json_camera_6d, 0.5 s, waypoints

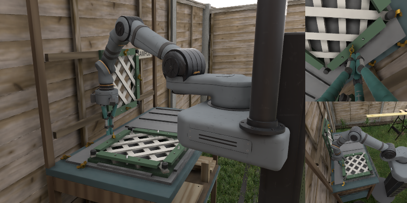R -199 140 1184, 2 98 22, -40 21 -89, 2. Base. Camera 476, -1 -97 -22
{"arm": {"position": [-0.199, 0.140, 1.184], "rotation": [0.918, 0.068, -0.392, -0.397, 0.205, -0.895], "gripper": 0.002}, "base": [0.000, 0.000, 0.000]}

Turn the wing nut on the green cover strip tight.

{"arm": {"position": [-0.153, 0.141, 1.177], "rotation": [0.999, -0.006, -0.048, -0.045, 0.223, -0.974], "gripper": 0.000}, "base": [0.000, 0.000, 0.000]}
